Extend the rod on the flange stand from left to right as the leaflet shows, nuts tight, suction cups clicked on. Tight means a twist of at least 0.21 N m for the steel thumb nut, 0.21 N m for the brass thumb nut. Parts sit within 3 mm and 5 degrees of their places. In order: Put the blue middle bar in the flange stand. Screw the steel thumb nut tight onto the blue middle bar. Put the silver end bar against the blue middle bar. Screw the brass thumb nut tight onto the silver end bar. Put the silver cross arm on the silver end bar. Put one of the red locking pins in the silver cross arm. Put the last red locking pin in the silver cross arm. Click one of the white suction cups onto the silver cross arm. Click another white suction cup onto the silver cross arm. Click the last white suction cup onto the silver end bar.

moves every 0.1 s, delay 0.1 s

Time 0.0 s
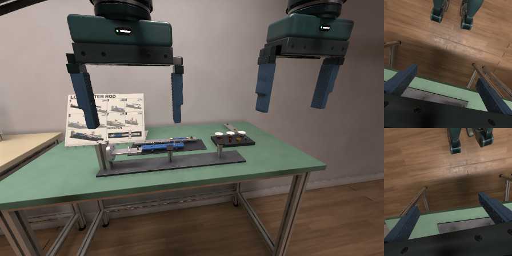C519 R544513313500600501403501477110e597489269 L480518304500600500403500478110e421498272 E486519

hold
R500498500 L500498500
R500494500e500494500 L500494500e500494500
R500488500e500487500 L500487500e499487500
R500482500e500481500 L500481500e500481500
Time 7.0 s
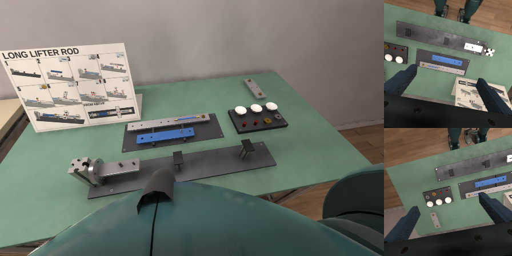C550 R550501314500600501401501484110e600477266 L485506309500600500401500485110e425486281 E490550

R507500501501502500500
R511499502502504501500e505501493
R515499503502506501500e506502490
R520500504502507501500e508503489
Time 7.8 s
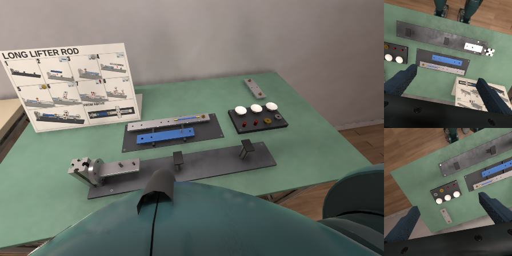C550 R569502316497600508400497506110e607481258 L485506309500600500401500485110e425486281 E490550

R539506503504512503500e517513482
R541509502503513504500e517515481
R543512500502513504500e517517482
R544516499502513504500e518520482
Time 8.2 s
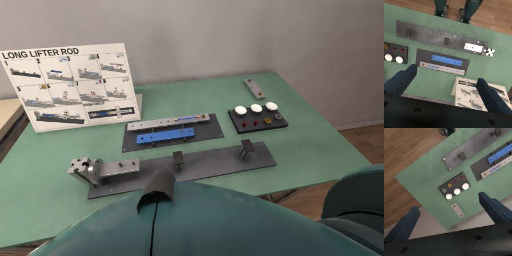C550 R587506317493599514404490524110e615487250 L485506309500600500401500485110e425486281 E490550

R543520499502512505500e518522483
R542525500501512506500e518524485
R540529500500511506500e517526488
R536534500499510506500e516528490
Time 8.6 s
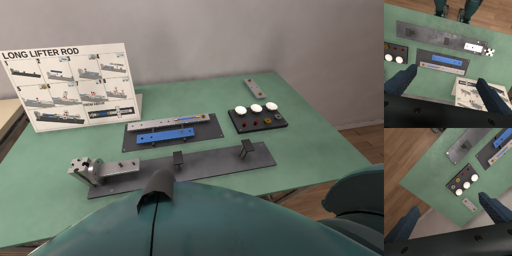C550 R603516316487598517410481539110e622498243 L485506309500600500401500485110e425486281 E490550

R532538501498508505500e515531493
R527541502498507505500
R520543504498506505500
R514544506497504505500e511531503
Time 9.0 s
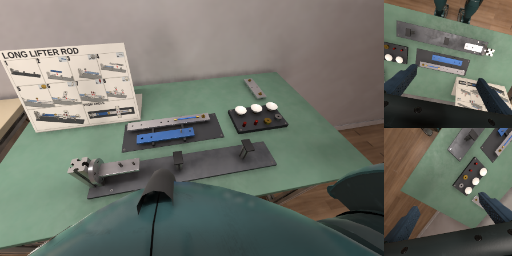C550 R616536317479596516417474550110e628512241 L485506309500600500401500485110e425486281 E490550

R508545508496502504500e510533509
R502545511496500504500e508532512
R496544513496499503500e505527514
R492541514497497501500e503523516
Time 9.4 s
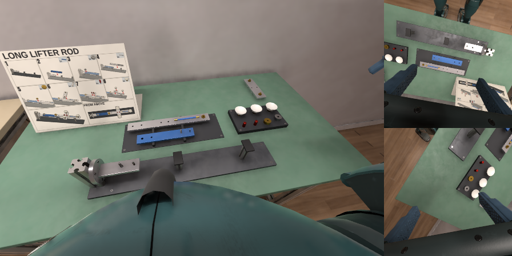C550 R616555322473596510419472551110e632525245 L485506309500600500401500485110e425485281 E490550

R488538514497496500500e502523518
R485534515497495499500e501520521
R483531516497494498500e500516522
R481528516498494497500e499511522
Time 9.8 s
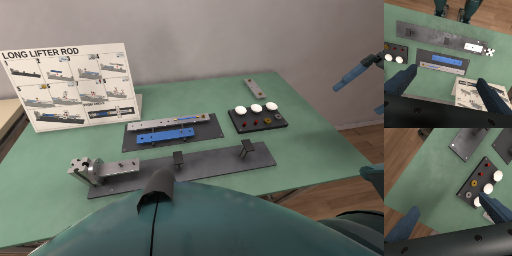C550 R611568328474596504415475546110e632533254 L485506309500600500401500485110e425485281 E490550

R481524515499494496500e497508521
R482520514499493495500
R484518513499493495500
R485515513500493494500e495504520
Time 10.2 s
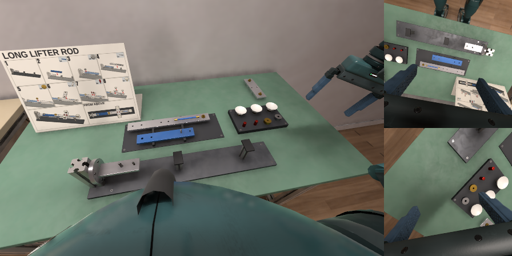C550 R603578336481598500409483537110e631537263 L485506309500600500401500485110e425486281 E490550

R486511512500494494500e495497517 Le499498500
R488509511501494494500e495495516
R490506511501494493500e495494515 Le500500499
R492506509501495493500e494495513
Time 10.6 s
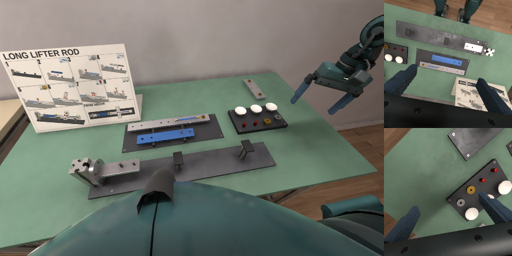C550 R598583341491600499405491529110e628536271 L485507309500600500401500485110e424485281 E490550

R494504507501496494500e495496510
R495503506500497495500e495495509
R497502505500497496500e497495506
R498501504501497497500e498497504
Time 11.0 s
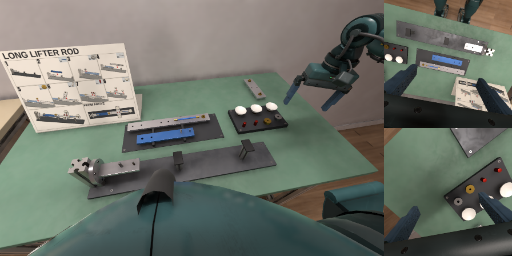C550 R596583343498600499403498524110e627534275 L485506309500600500401500485110e425485281 E490550

R498501503501498497500e498498504
hold
hold
hold
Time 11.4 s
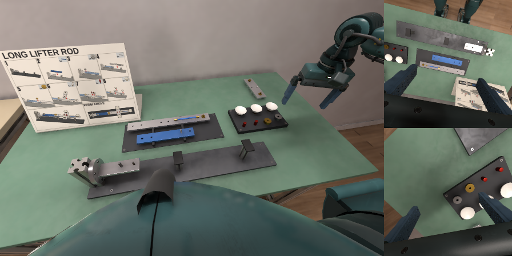C550 R595583344500600500403500523110e626533276 L485506309500600500401500485110e425485281 E490550

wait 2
R500500500500500500460 L499510502500496500460
R500500500500500500460 L498521505500491500460e491503500
R500501501500500500460 L497533509500486500460
R500500500500500500460 L496542512500482500462
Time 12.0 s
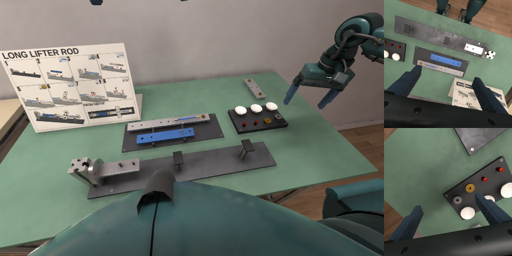C550 R595583344500600500403500523089e626533276 L485515311499600500404499473086e422487281 E490550

R500500500500500500460 L495549514500479500500
R500500500500500500460 L495552514500477499500e486515506
L495552513500477499500
R500500500 L495553513500477500500
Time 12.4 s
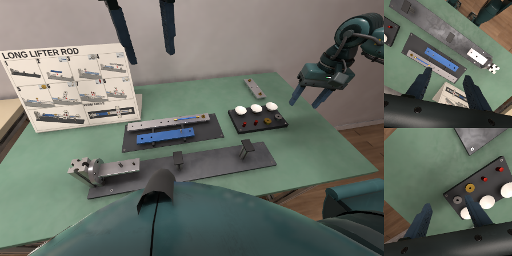C550 R596583344500600500403500523053e626533276 L483537317500600499418500443057e416494285 E490550

L495552514501478500500
L495552514501478500500
L495552514500477500500e497516508
R500501500 L495553514500477500500e499516509
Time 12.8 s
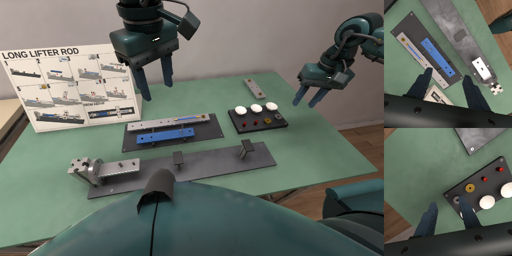C550 R596583344500600500403500523040e626533276 L480562324500600499446499416057e414502289 E490550

R499507504 L495553513500478500500e500517509
R498514508 L495553513501478499500
R498523513 L495552514501477500500
R497530518 L495552514500477500500
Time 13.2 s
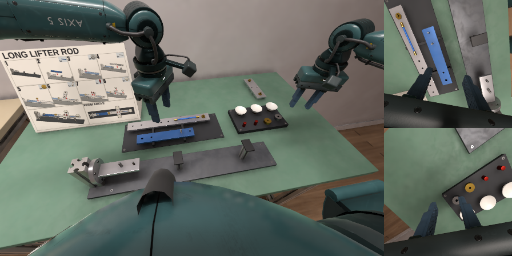C550 R595589347500600500403500523040e625534279 L479583329500600500473500404057e415510293 E490550

R496535520 L495552514500478500500
R496536521e487501521 L495551514501478500500
R496530517e489502518 L496544511501481500500
R497522514 L496535509501485500500
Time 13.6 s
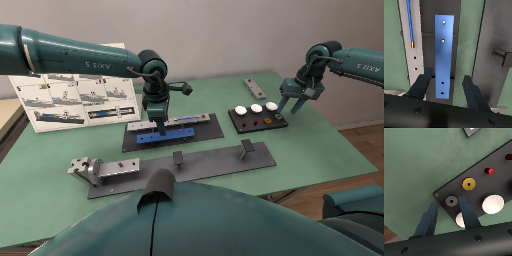C550 R593605356500600500403500523040e620535287 L476606334500600500507500400057e417521297 E490550

R498516508 L498524506501489500500
R499510506 L499516504500493500500
R500505503 L499507502
hold
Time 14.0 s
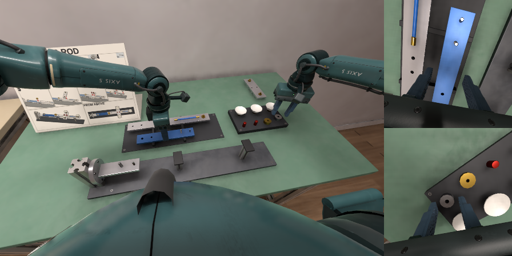C550 R593609358500600500403500523040e618537290 L476612336500600500516500401057e419525299 E490550

hold
hold
L501505500
L502511500
L502513500
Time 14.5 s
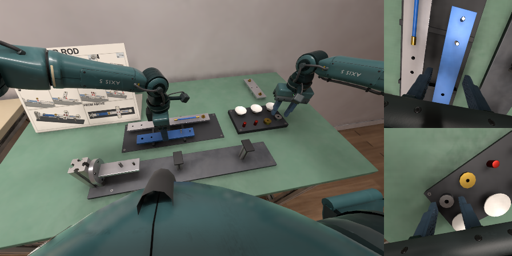C550 R593609359500600500403500523040e618537290 L476613336500600500516500401057e419527299 E490550

L501511500
L500509500
L500507500
L500504500
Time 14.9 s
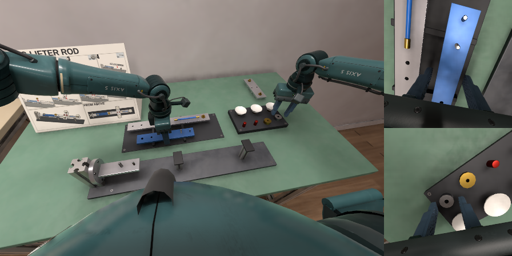C550 R593609359500600500403500523040e618537290 L476618336500600500516500401057e420529300 E490550

L500502500
hold
hold
L500500500500500500460
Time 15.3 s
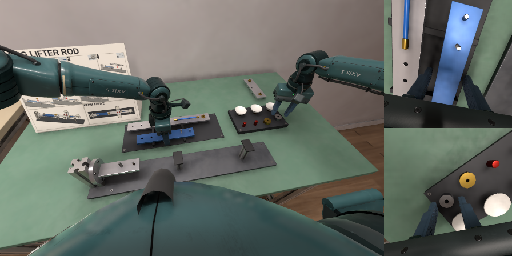C550 R593609359500600500403500523040e618537290 L476619336500600500516500401057e420530300 E490550

L500500500500500500460
L500500500500500500460
L500500500500500500460
L500500500500500500490
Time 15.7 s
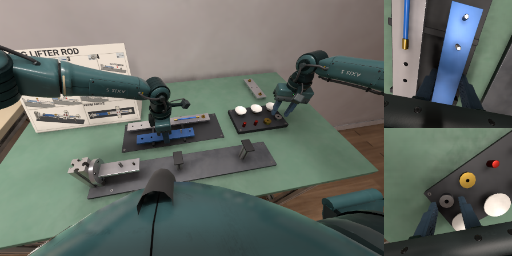C550 R593609359500600500403500523040e618537290 L476619336500600500516500401040e420530300 E490550

L500500500500500500490
R500501500 L500498500500500500490
R502508500 L500492499
R503515500500501500500 L500483496e496487497
R502515500 L499475486e491480494
R501512500 L498469474e486474490
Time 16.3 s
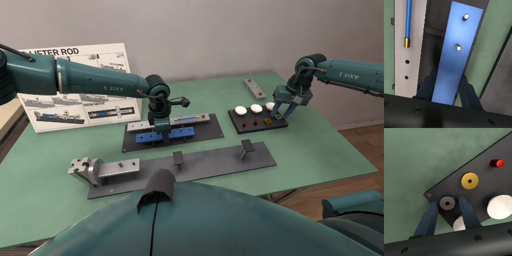C550 R594613359500600500403500524040e617538291 L476614334500600500516500401039e418525298 E490550

R500506499 L496466465499500499500e482471486
L496465460
L496465458
L495469458
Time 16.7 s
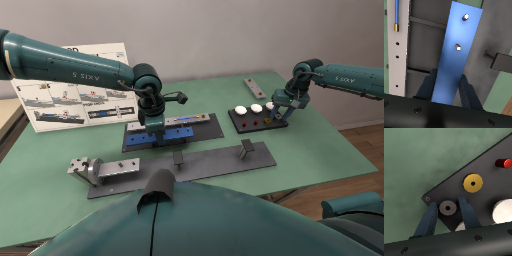C550 R594615358500600500403500524040e617538291 L474599319500600500516500401039e410512292 E490550

L495484462
L496499467
L498505476
L499503485
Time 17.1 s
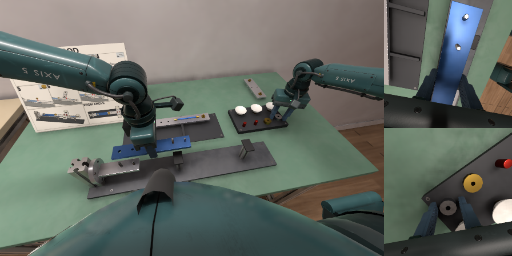C550 R594615358500600500403500524040e617538291 L472595303500600500516499401039e405508288 E490550

L499501492
hold
hold
hold
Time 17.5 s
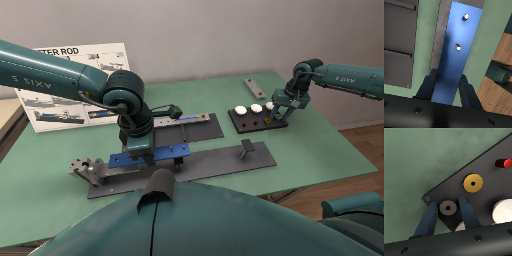C550 R594615358500600500403500524040e617538291 L472595301500600499516499401039e405508287 E490550

L500501500
L500503499
L500504499
L500505499501500501500
L500505500
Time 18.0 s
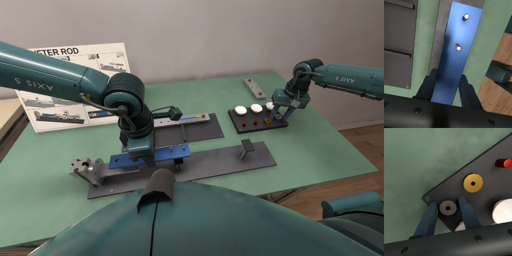C550 R594615358500600500403500524040e617538291 L472597301500600500516500401039e406509288 E490550

L500505500500500500500
L500504500
L500504500
L500505500
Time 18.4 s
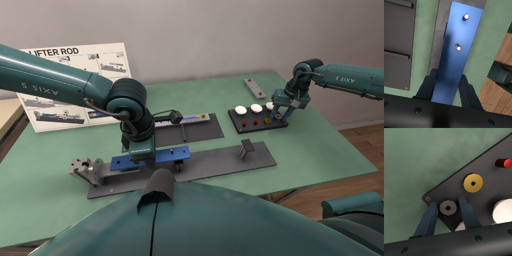C550 R594615358500600500403500524040e617538291 L472599301500600500516500401039e406510289 E490550

L500505500e503500502
L500505500
L500504500
L500505500
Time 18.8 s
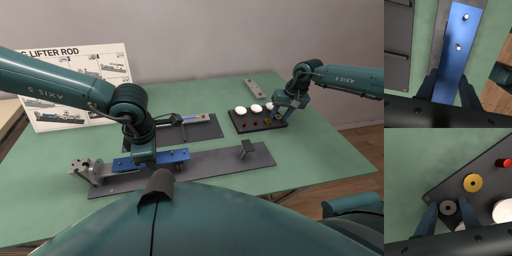C550 R594615359500600500403500524040e617538291 L472602301500600500516500401039e407511290 E490550

L500505500
L500503500
L500501500
hold
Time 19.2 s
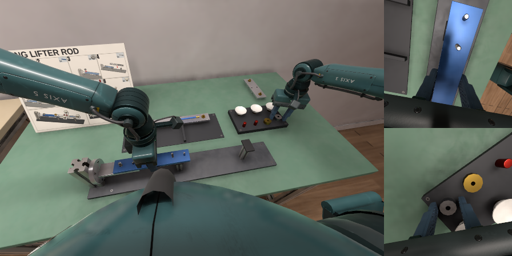C550 R594615359500600500403500524040e617538291 L472603301500600500516500401039e407512290 E490550

hold
R500500500500500500460 L500501500500500500518
hold
hold
hold
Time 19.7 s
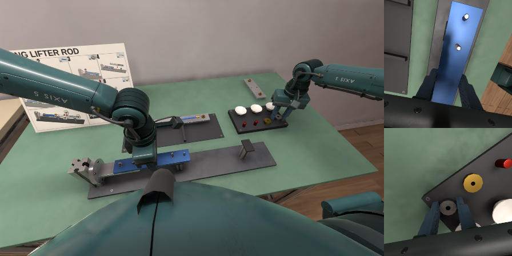C550 R594615358500600500403500524026e617538291 L472603301499600500516500401039e407512290 E490550

hold
hold
hold
hold
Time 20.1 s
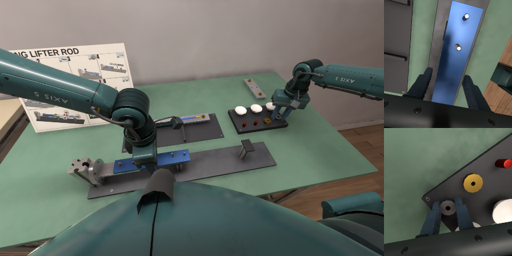C550 R594615358500600500403500524026e617538291 L472603301500600500516500401057e407512290 E490550

R500496500500499500500 L500497500
R499488500500498500500 L500491500
R490481496500495500500 L498486500
R476478490500492500500 L496482499
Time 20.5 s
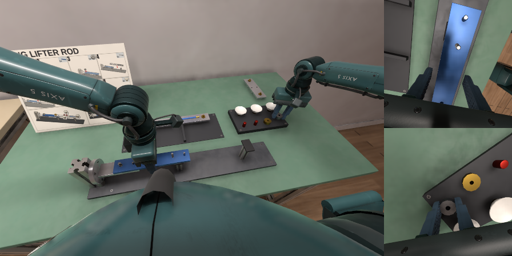C550 R592611358500600500402500520026e618537290 L472600301499600500516500401057e406510289 E490550

R464480485500488500500 L485480500
R456486482500486500500 L468482501
R451492480499486500500 L455484503e461496466
R449494480499486500500e490494512 L449485502e460498461
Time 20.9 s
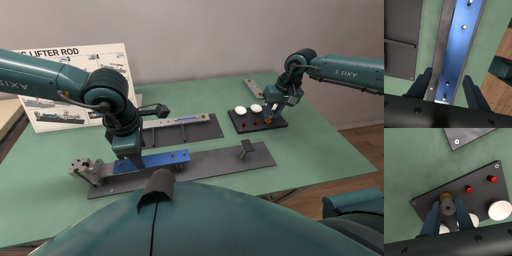C550 R571604350501600500400501498026e617535291 L457591302500600500516500401057e394507279 E490550

R450494480500486500500e488493514 L447485502e461503458
R450494479500485501500e486495516 L447486502e464507457
R450494479499485501500e483496518 L447488502e469510457
R450493479499486501500 L446490503
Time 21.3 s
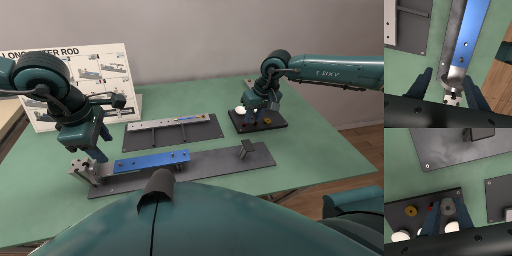C550 R549601341500600500403500476026e611533299 L434585303500600500516500401057e378510260 E490550

R450494479500486500500 L445491503e475523461
R450494480500485500500 L444493503
R450494480500485500500 L444494502
R451494479500486501500 L445494502
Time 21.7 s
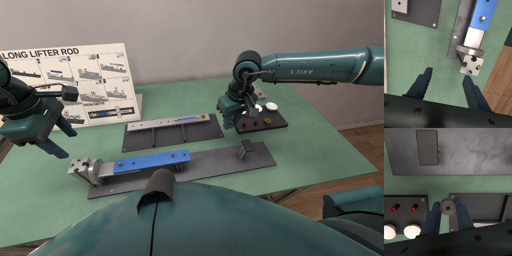C550 R528599333501600501410501456026e599531308 L411582304501600500516500401057e369520244 E490550

R451494479500486501500 L450494502
R450493480499486500500e458494520 L458495502
R450494480499485500500e454493518 L468497502
R451494481500485501500 L479498502
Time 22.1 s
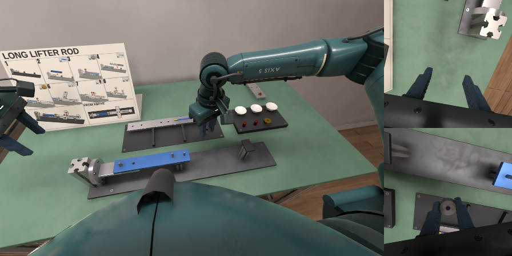C550 R509597326501600500420501440026e581529317 L395581305500600500516500401057e366524236 E490550

R451494480500486501500 L488499501
R451493480500486501500
R450494479500485500500 L499500500
R450494480500485500500
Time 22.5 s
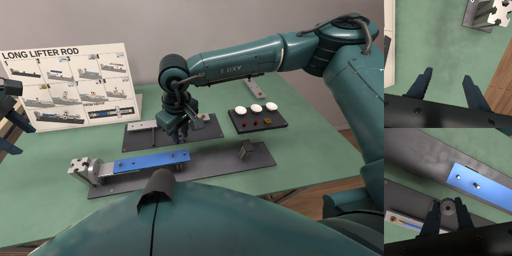C550 R484594316501600500438501422026e560529321 L392580306500600500516500401057e366525235 E490550

R450494480500486501500
R450493480500486501500
R451494480500486501500
R451495480500486501500
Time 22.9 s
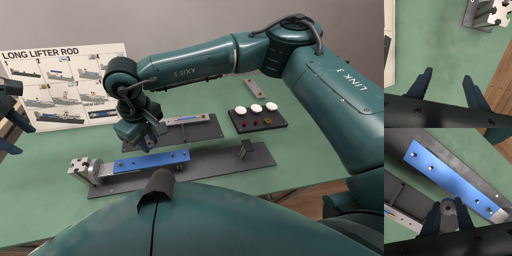C550 R465591309501600500453500412026e538529320 L392580306500600500516500401057e366525235 E490550

R455497482501487501500
R463501485501489500500
R473504489500492500500
R482504493500495501500
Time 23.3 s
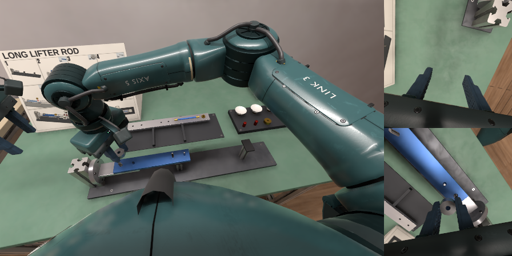C550 R448592302501600500469500405026e522531314 L392580306500600500516500401057e366525235 E490550

R490503496500497501500
hold
hold
hold
R501500500
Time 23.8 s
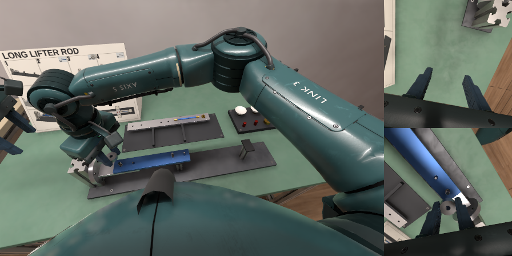C550 R446592302500600500471500404026e519531313 L392580306500600500516500401057e366525235 E490550

R503500499
R504500498
R505500498
R505500498e503494501
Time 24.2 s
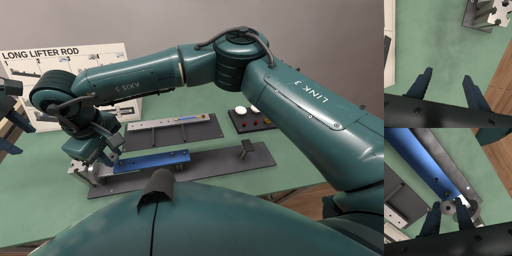C550 R448592301500600500471500404026e521531314 L392580306500600500516500401057e366525235 E490550

R505499498501500500500e503494501
R505500498
R504502498
R503504499
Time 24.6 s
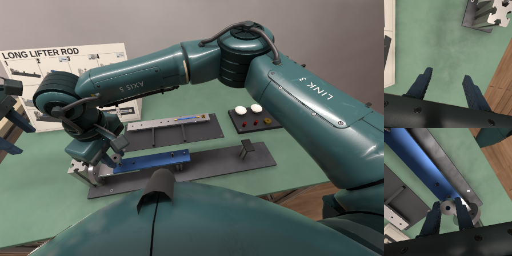C550 R449593300500600501471501404026e522530314 L392580306500600500516500401057e366525235 E490550

R501504499
R500505500
R500505500
R500505500
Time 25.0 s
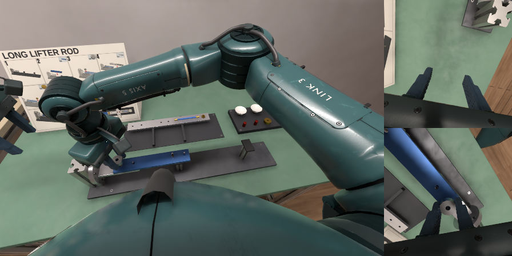C550 R450595300500600501471501404026e522531314 L392580306500600500516500401057e366525235 E490550

R500506500
R500505500
hold
hold
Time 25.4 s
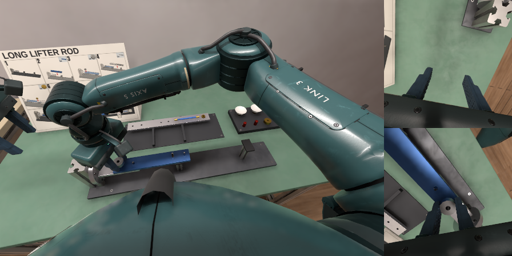C550 R450596300500600501471501404026e522532314 L392580306500600500516500401057e366525235 E490550

R500500501500521500500
R500500501500543500500
R500500501500552500500
R501500501500552500500
